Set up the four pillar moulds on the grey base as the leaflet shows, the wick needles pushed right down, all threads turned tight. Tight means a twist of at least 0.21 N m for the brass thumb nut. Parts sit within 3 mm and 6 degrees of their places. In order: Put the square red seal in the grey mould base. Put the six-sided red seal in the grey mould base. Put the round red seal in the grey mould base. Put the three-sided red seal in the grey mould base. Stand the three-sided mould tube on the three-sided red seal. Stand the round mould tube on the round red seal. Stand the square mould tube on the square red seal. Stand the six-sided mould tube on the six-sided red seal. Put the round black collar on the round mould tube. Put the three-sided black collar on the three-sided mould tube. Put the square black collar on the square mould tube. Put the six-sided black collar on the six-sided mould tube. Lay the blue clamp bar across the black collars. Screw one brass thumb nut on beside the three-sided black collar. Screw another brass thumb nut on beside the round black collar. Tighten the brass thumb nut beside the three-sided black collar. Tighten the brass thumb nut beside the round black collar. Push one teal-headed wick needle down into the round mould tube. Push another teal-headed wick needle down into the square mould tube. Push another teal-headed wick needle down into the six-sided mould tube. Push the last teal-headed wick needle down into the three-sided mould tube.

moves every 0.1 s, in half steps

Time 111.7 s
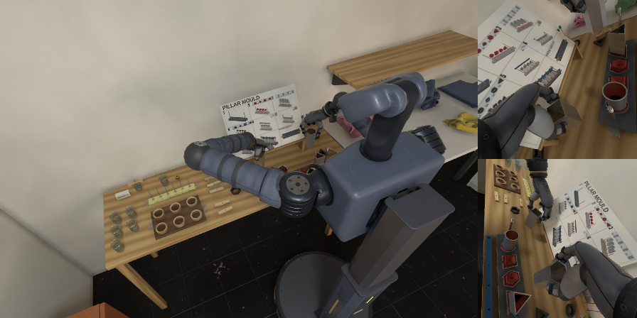C546 R573710486500600500409500541040t514518624i524572626m507572625r490542556l478542551e651709451 L509732473500600500461499408037t515478624i524426625m506426625r490457556l478458551e458645394

R492496467500554500500t502517497e478524477
R491500466500554500500 Lt502477494i499512498m500511497
R492506464500552500500 L500498500
R492516467500552500500
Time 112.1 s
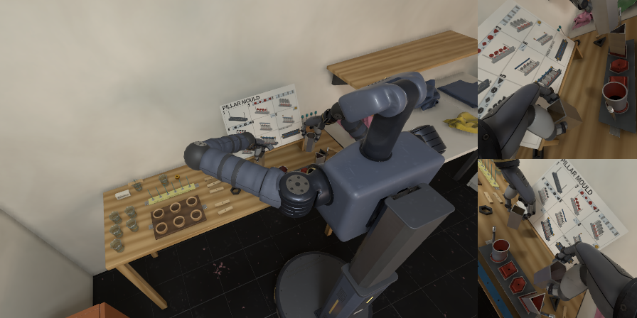C546 R571711479500600500432500573040t515517624i523572626m506572625r489543556l478542551e646715446 L509732473500600500461499408037t515478624i524426626m506426625r490457556l478458551e458645394

R492542467498554499500
R491568469500552500500
R494596477500538500500
R497612485501524498500 Lt502479494
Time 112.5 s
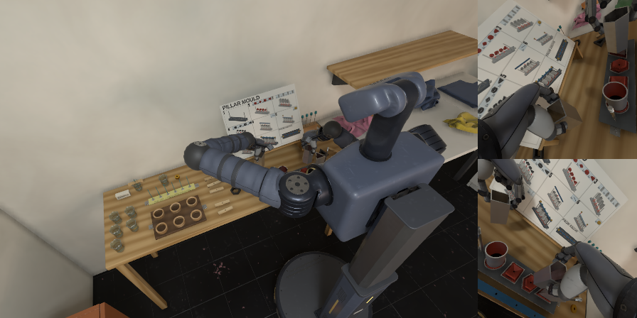C546 R569728473500600500459500591040t515517624i523572626m506572625r489543556l478542551e644722435 L509732473500600500461499408037t515478624i524426626m506426625r490457556l478458551e458645394

R500602491
R502578496500504500500
R502542501
R500514500
